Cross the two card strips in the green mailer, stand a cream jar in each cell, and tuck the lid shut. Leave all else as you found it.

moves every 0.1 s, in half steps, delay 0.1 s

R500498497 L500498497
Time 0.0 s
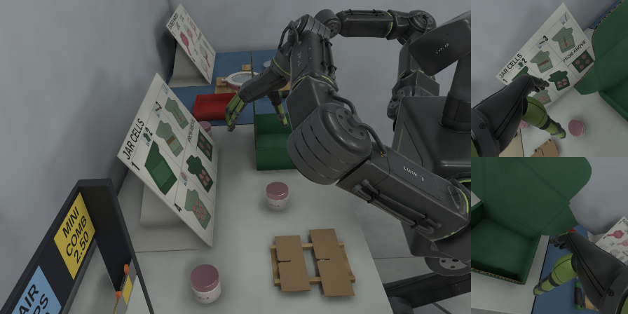C533 R534621521501600500401501513096t515488623i521606624m504606625r487607622l472604602e630584537 L507601438501600500599499486096t515512623i521394624m504394625r487393622l472396602e528568358

B498497503
B492489511
B485479522
B478469532
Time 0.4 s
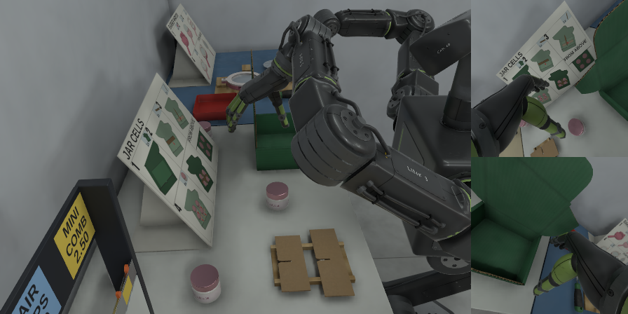C533 R533621521501600500401501511096t515488623i521606624m504606625r487607622l472604602e630584539 L508602437501600500599499489096t515512623i521394624m504394625r487393622l472396602e530568359

R507498505 B472460540
B468453546
B466449550
B465448551
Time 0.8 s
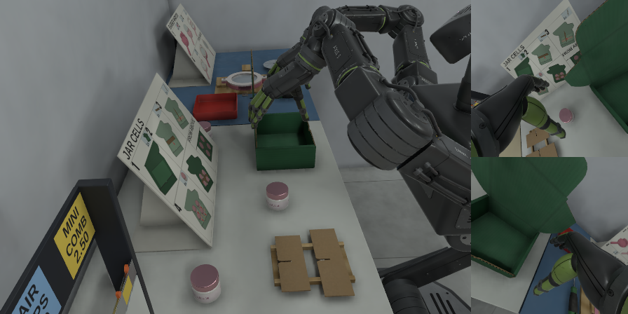C533 R535621528501600500400501498096t515488623i521606624m504606625r487607622l472604602e629584556 L522601442501600500600499501096t515512623i521394624m504394625r487393622l472396602e550568365

B466450550
B469453547
B472459541
B477467533
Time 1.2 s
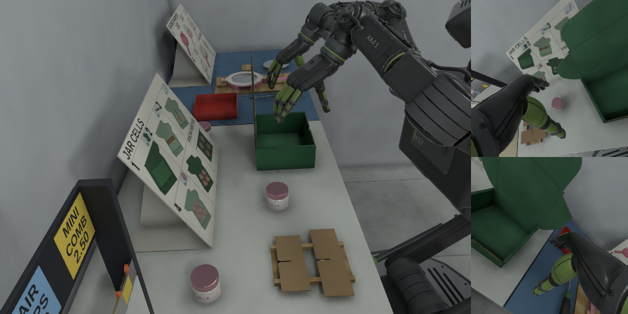C533 R535621536501600500401501483096t515488623i521606624m504606625r487607622l472604602e623584577 L535601449501600500599499516096t515512623i521394624m504394625r487393622l472396602e575568377

B483476524
B491487514
hold
hold
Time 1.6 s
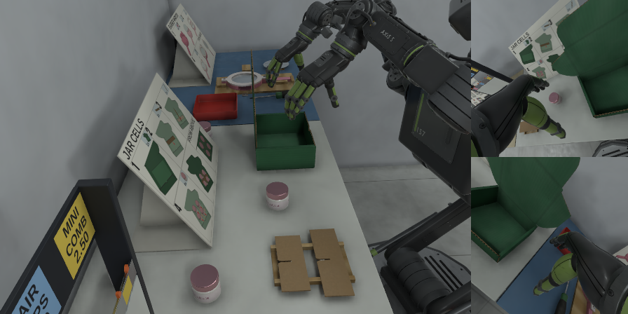C533 R535621540501600500403501477096t515488623i521606624m504606625r487607622l472604602e619584588 L540601452501600500597499522096t515512623i521394624m504394625r487393622l472396602e587568384

hold
hold
hold
hold
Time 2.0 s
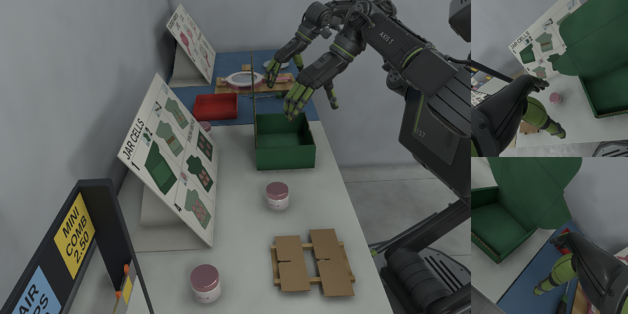C533 R534621539501600500403501477096t515488623i521606624m504606625r487607622l472604602e619584588 L539601451501600500598499522096t515512623i521394624m504394625r487393622l472396602e587568384

hold
hold
hold
Li501500500r500507501l500501501
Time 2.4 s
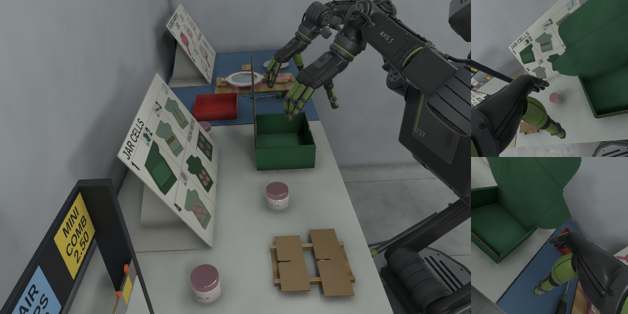C533 R534621539501600500403501477096t515488623i521606624m504606625r487607622l472604602e619584588 L539601451501600500598499522096t515512623i521394624m504394625r487393622l472396602e587568384

Li502500500m501500500r500533498l502518507
Lm502500500r502562474l505549500
Li502500500r502556453l507563474
Lr503533451l505545454
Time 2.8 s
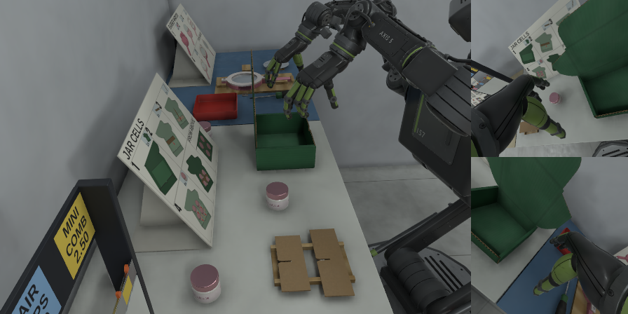C533 R534621539501600500403501477096t515488623i521606624m504606625r487607622l472604602e619584588 L539601451501600500598499522096t515512623i523394624m505394625r487443610l474430608e587568384

Lr502508471l503517458
Ll500501479
Ll501500496
Lr500499496l501500498
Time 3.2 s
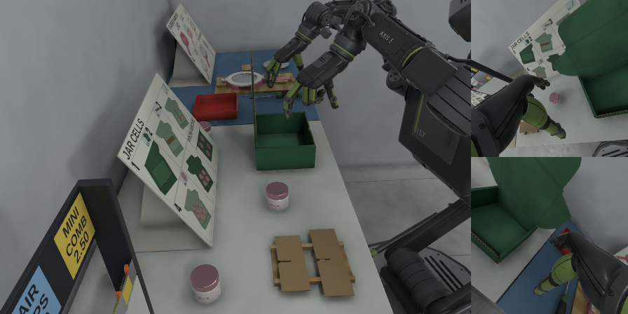C533 R534621539501600500403501477096t515488623i521606624m504606625r487607622l472604602e619584588 L539601451501600500598499522096t515512623i524395624m506394625r490461570l478461561e587568384

Ri501500500r500494501l500499500
Ri502500500m501500500r500467498l502482507
Rm502500500r502438474l505451500
Ri502500500m502500500r502444453l507437475
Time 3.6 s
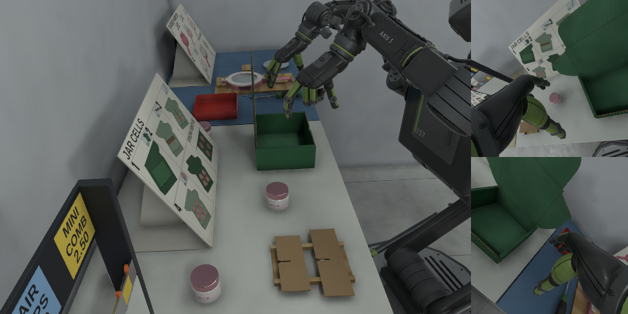C533 R534621539501600500403501477096t515488623i522605624m504606625r487586622l473594607e619584588 L539601451501600500598499522096t515512623i524395624m506394625r490460566l479461560e587568384

Rr503467451l505454453
Rr502492471l503482460
Rl500499479
Rl501500496
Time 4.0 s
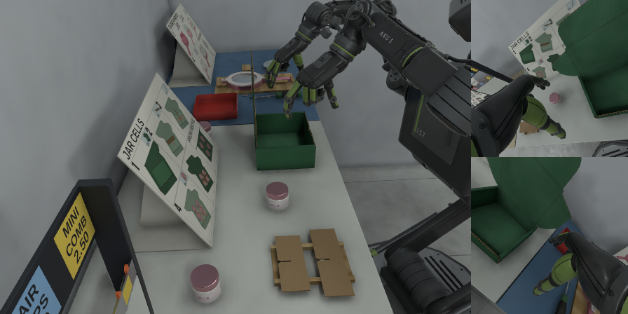C533 R534621539501600500403501477096t515488623i524605624m506606625r490539571l478538564e619584588 L539601451501600500598499522096t515512623i524395624m506394625r490460566l479461560e587568384

R500498497498498501500t500510501i500486501m500489500r500501496l501501497 L502502493t500490501i500514501m500511500
R499498493494494502500t500512501i500485501m500488500 L502510480500502500500t500488501i500515501m500512500
R499498486489490506500t500513501i500487500m500488500l500501498 L500524459497504500500t500487501i500513500m500512500
R498500478485484510500t500512500i500489500m500488500 L499538433496506498500t500489500i500504500m500511500
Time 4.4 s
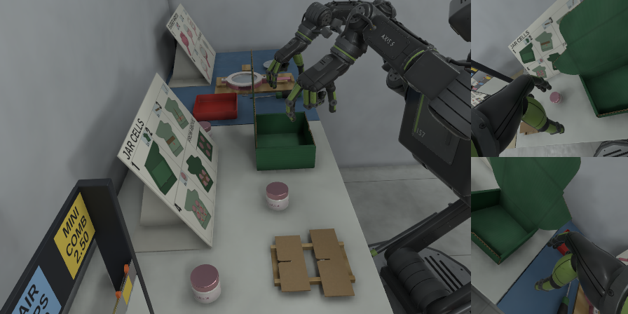C533 R534621538500600497403499474081t515498624i524592626m506596625r490540567l479539560e619585588 L540603449501600500598499521081t515502624i524408626m506404625r490460566l479461560e587569382

R497500471479480512500t500513500i500489500m500488500 L501548416494508499500t500494500i500504500m500505500
R495498468475478513500t500512500i500495500m500488500 L502552408496510501500t500495500m500505500
R495500468475476513500t500505500i500496500m500495500 L502554408494510499500t500495500i500504500r500500499l500500499e532540419
R496502470475476513500t500504500i500498500m500496500 L501554406494508499500t500499500i500501500
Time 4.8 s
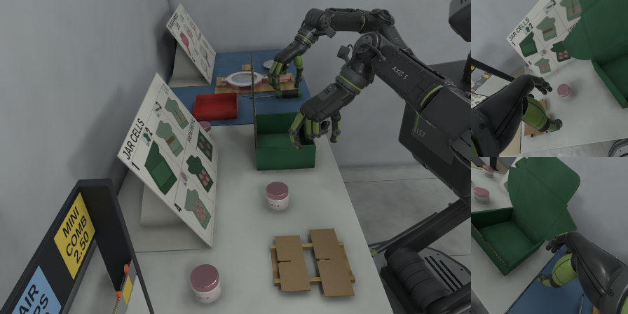C533 R533621531492598479409485461055t515512624i524582625m506582625r490540566l479539560e620593591 L539614430501600496599500515067t515494624i524413625m506412625r490460566l479461560e590577366

R494502471475476513500t500505500i500495500r500500499l500500499 L501554406494508499500
R494500471476476515500t500502500i500498500 L502554405494508499500t500501500
R495502468476476515500t500507499i500496499m500496499 L502554405494510499500
R495502468475476513500t500499500i500501500m500499500 L502554405494510499500
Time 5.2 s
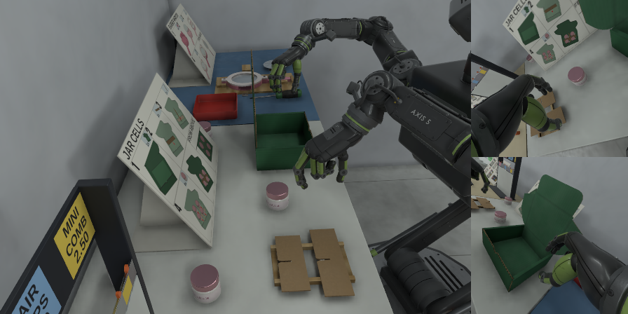C533 R532622524488591459420467450049t515515624i524578625m506580625r490540566l479539559e620600593 L539626410500600492600500508065t515493624i524414625m506413625r490460566l479461559e600587350

R495502468475476513500l500500501 L502556411494508499500e557542450
R493502467477476513500r500500501 L501558419496508498500e554540458
R494498455480476514500 L502554433497506500500e544536469
R496490439485476513500 L502548455497504500500e530526480
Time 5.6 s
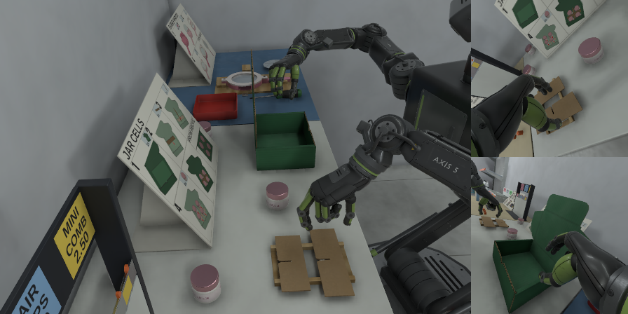C533 R530622516489580441434450444049t515515624i524579625m506579625r490540566l479539560e616606593 L540639391501599489600500502065t515493624i524414625m506413625r490460566l479461559e612597339

R499484420492476512500 L501536476
R499480405497476513500 L501518492
R502476395499476514500
R502474392501476514500 L500500500
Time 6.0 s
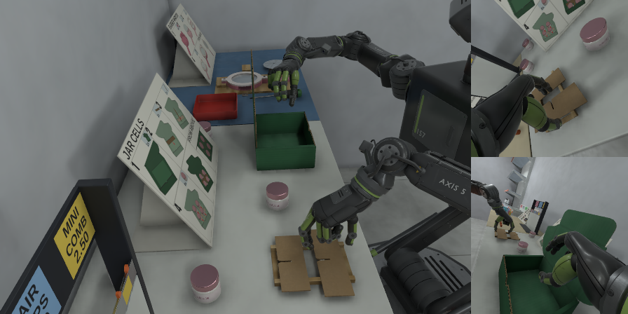C533 R530618498493576435451441436049t515515624i524579625m506579625r490540566l479539560e603612592 L540645387500599488600500500065t515493624i524414625m506413625r490460566l479461559e616601336

R503472394501476514500
R502470395501476514500e401516449
R502472395500476513500e404504439
R502472392499478514500e409506433
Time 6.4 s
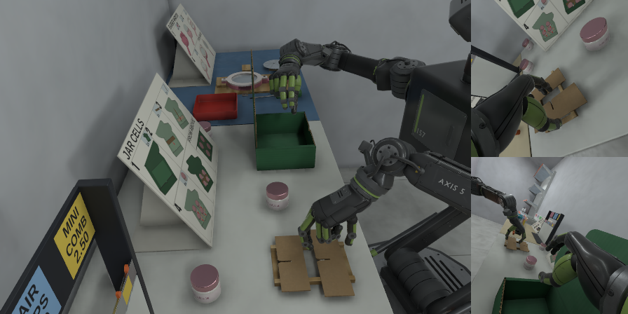C533 R530612474497576435470437428049t515515624i524579625m506579625r490540566l479539560e580618582 L539645387500599488600500500065t515493624i524414625m506413625r490460566l479461559e616601336

R503474394500478516500e411500420
R503472394501476514500
R504472398500478513500
R504476404500478513500
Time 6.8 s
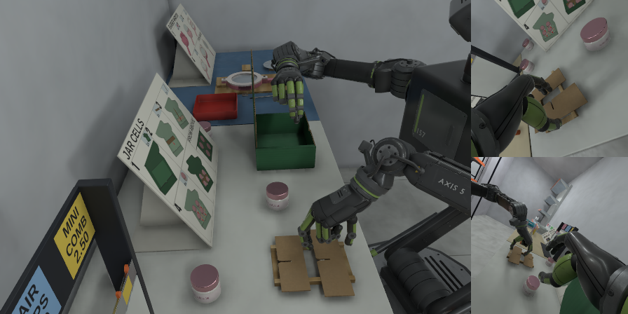C533 R531607451501576436490436424049t515515624i524579625m506579625r490540566l479539560e561618565 L539645387501599488600500500065t515493624i524414625m506413625r490460566l479461559e616601336

R504478419499482511500
R504484445499488508500e471486446
R503490472499494506500e486492470
Re494500487
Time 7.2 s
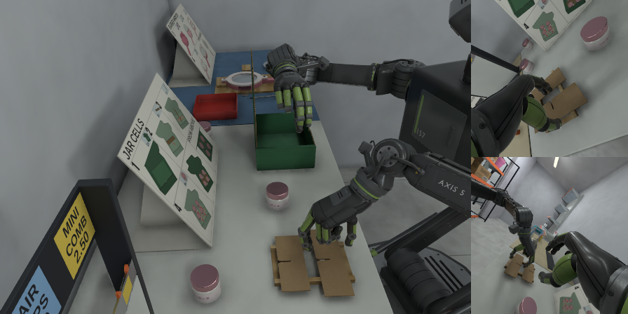C533 R531604435504577436504436423049t515515624i524579625m506579625r490540566l479539560e550616548 L540645387501599488600499500065t515493624i524414625m506413625r490460566l479461559e616601336

R503498500
hold
hold
R501498502
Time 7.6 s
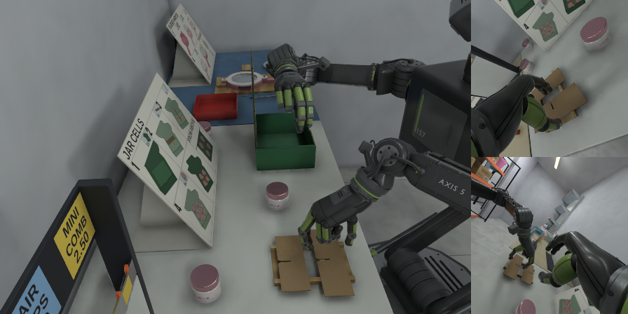C533 R531603434504577436505436424049t515515624i524579625m506579625r490540566l479539560e549616546 L540645387501599488600500500065t515493624i524414625m506413625r490460566l479461559e616601336

hold
R503496503 L503496500
hold
R503496503 L501496502
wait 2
L501506502
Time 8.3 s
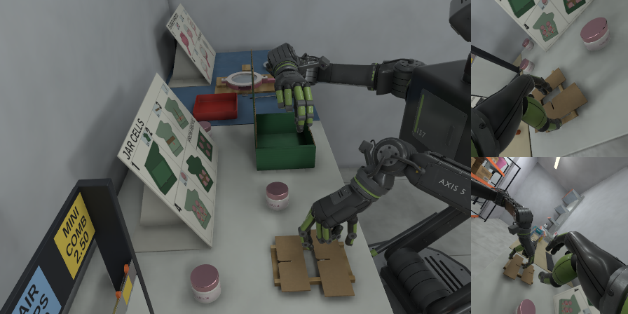C533 R531603435504577436505436424049t515515624i524579625m506579625r490540566l479539560e549616547 L540645387501599488600500500065t515493624i524414625m506413625r490460566l479461559e616601336

L501514502
L501522502498498501500
L500526503
L500522503
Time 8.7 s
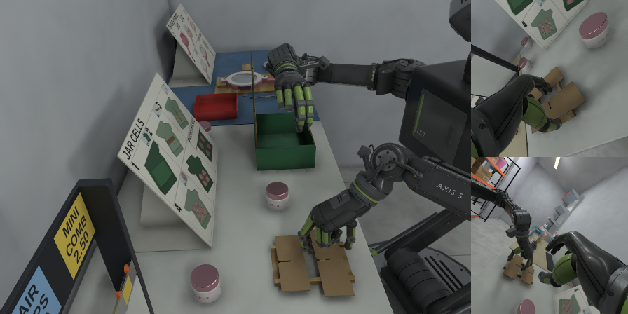C533 R531603435504577436504436424049t515515624i524579625m506579625r490540566l479539560e549616547 L539649387500599487600500501065t515493624i524414625m506413625r490460566l479461559e616602336

L501514502
hold
hold
L501498502
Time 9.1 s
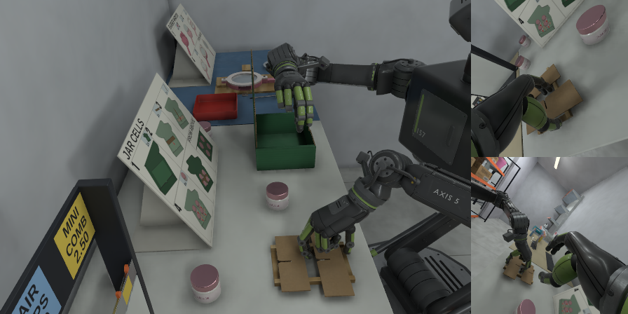C533 R531603435504577436504436424049t515515624i524579625m506579625r490540566l479539560e549616547 L539652387500599487600500501065t515493624i524414625m506413625r490460566l479461559e615604336

hold
Lt500495500i500505500m500505500
hold
Lt500495500i500505500m500505500
Lt500496500i500505500m500505500
Lt500496500i500505500m501505500
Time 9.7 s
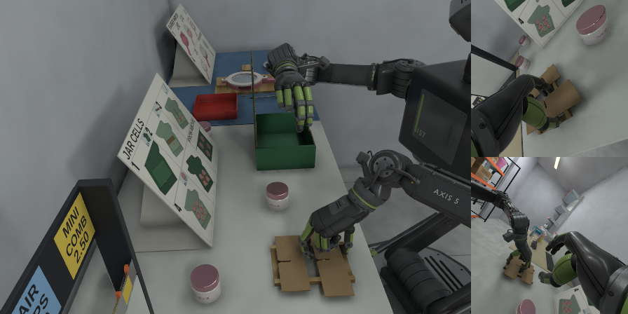C533 R531603435504577436504436424049t515515624i524579625m506579625r490540566l479539560e549616547 L539652387500599487600500501056t515489624i524419625m506418625r490460566l479461559e615604336

Lt500501500i500500499m501505500
Lt500498500i500501500m500501500
Lt500497500r500500499l500500499
Lt500495500r500499498l500499498
hold
Li500502500r500499498
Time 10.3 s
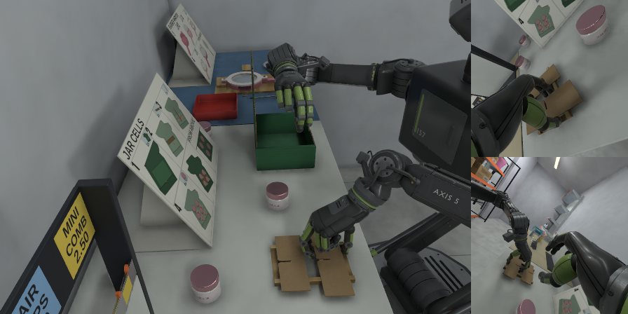C533 R531603435504577436504436424049t515515624i524579625m506579625r490540566l479539560e549616547 L539652387500599487600500501054t515488625i524420626m506420626r490460564l479461558e615604336

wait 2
Rt500512500i500488500m500488500 L503492500
L501484502
Rt500504500i500498500m500498500r500500499 L501468502501502502500
Rt501514497i499494499m500494498r500500498l500500498 L504452505503504503500
